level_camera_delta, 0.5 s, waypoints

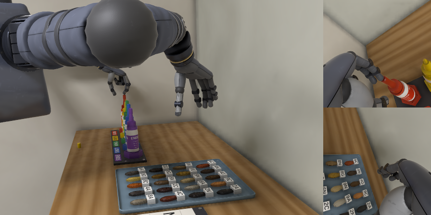R 67 158 853, 0 100 0, 57 -1 82, 96, tips 15 -12 123, 21 106 124, 4 106 125, -13 107 122, -28 104 102. L -201 198 1527, 5 100 1, -96 5 -26, 29, tips 15 -24 125, 23 -67 125, 6 -69 126, -10 -40 66, -21 -39 59. Base. Camera 395, -1 18 98, 100 5 0

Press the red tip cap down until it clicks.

R502500503500500500500 L497494500499500505504t500500500i502492503m500500500r500500499l500500500 B500500500
